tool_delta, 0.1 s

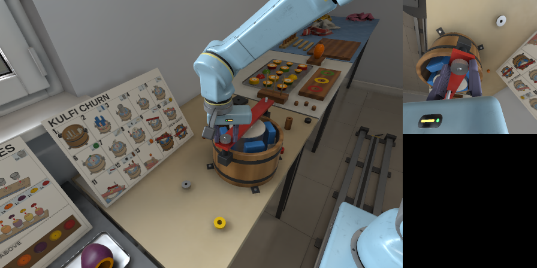R 25 365 444, 0 100 0, -100 0 5, 36. Base. Camera 564, -4 62 78, 100 6 0

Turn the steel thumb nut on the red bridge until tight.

R509498500500500446500 B500500500
